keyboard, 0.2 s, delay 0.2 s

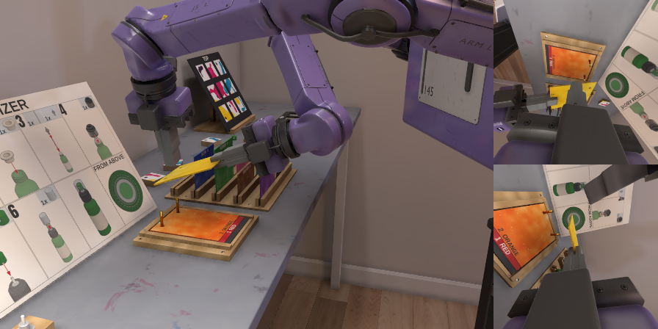R -53 275 848, -88 36 30, -34 -93 11, 1. L -130 245 777, 10 96 28, -95 0 32, 0. Base. Camera 1273, 0 32 95, 100 1 0

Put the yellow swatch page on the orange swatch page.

R> f9 s6 j1 x1
